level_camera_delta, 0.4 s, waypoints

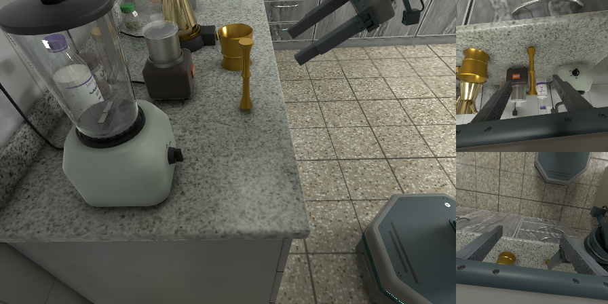R 272 188 702, 0 100 0, -1 0 -100, 128. L 136 285 569, -79 61 5, -1 8 -100, 90. Camera 459, -3 73 68, 100 5 0

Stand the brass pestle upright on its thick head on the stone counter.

done
